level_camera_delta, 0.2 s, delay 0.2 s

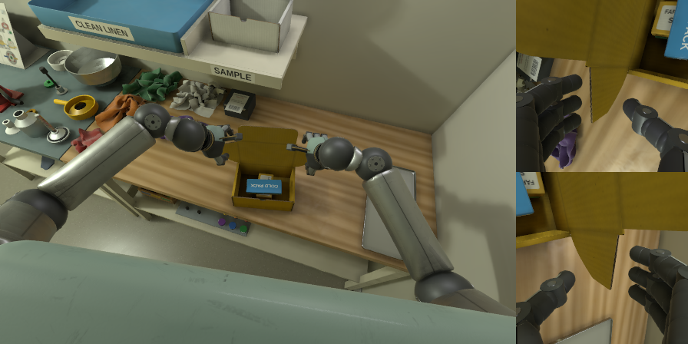R 167 626 445, -4 81 58, 13 -57 81, 55, tips 0 -37 145, 23 36 147, 0 35 147, -23 35 147. L -107 622 472, 23 84 50, 4 50 -86, 42, tips 0 31 145, 23 -29 147, 0 -29 146, -23 -29 146. Base. Head 8 59. Camera 838, 0 86 51, 100 0 0

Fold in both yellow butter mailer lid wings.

R498517513500500501486t500508500i500492500m500492500r500492500 L504517511500500500487t500492500i500508500m500507500r500506500 B500500500
